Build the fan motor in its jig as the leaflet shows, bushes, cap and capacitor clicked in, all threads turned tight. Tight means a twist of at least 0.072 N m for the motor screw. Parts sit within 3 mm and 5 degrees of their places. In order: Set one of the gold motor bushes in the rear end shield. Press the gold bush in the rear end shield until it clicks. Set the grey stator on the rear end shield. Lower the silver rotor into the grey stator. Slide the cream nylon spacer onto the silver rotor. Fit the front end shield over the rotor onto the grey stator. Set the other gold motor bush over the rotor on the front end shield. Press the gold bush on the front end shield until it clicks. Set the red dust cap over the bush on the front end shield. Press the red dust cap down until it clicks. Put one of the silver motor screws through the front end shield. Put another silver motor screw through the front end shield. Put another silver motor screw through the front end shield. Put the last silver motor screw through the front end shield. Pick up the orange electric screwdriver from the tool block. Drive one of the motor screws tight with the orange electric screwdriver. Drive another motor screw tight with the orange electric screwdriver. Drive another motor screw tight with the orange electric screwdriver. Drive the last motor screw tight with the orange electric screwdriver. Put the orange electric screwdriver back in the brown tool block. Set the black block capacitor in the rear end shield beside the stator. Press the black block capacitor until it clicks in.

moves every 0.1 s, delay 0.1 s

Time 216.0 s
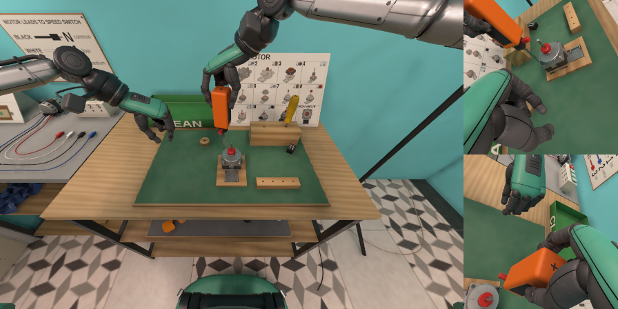C547 R495553348499600499406500535035t514521624i523570625m507571625r490543556l478542551e585512293 L452576337500600500403500475007t515469625i516438626m507456574r490460566l478461560e382525264 E500539

hold
hold
hold
hold
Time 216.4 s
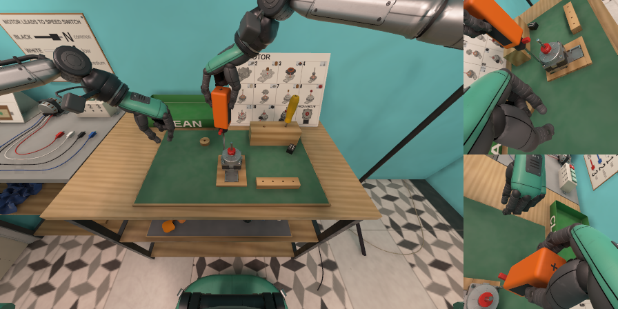C547 R495553348499600499406500535035t514521624i523570625m507571625r490543556l478542551e585512293 L452576337500600500403500475007t515469625i516438626m507456574r490460566l478461560e382525264 E500539

hold
hold
hold
hold
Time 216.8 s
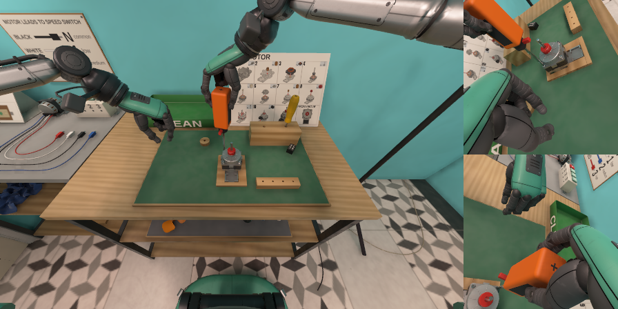C547 R495553348499600499406500535035t514521624i523570625m507571625r490543556l478542551e585512292 L452576337500600500403500475007t515469625i516438626m507456574r490460566l478461560e382525264 E500539

hold
hold
hold
hold
